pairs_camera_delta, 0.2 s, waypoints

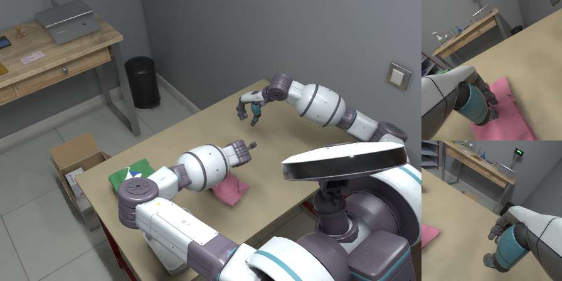R 162 -93 1703, -5 74 67, -68 -52 52, 35, tips 22 30 153, 30 86 154, 6 86 155. L 34 139 1643, 5 70 72, 76 44 -48, 4, tips 22 -40 154, 30 -65 155, 6 -65 155. Base. Camera 1307, -5 -71 -70

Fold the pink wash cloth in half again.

R: position x=+0 y=+0 z=+0 thumb thumb_x=+0 thumb_y=+0 thumb_z=+0 index index_x=+0 index_y=+0 index_z=+0 middle middle_x=+0 middle_y=+0 middle_z=+0 | L: position x=-1 y=-13 z=-13 rotation rx=-0.1 ry=+0.0 rz=-0.1 grip=-4 thumb thumb_x=+1 thumb_y=-18 thumb_z=-5 index index_x=-1 index_y=+11 index_z=-4 middle middle_x=+1 middle_y=+6 middle_z=-3 | base forward=+0 left=+0 turn_left=+0.0
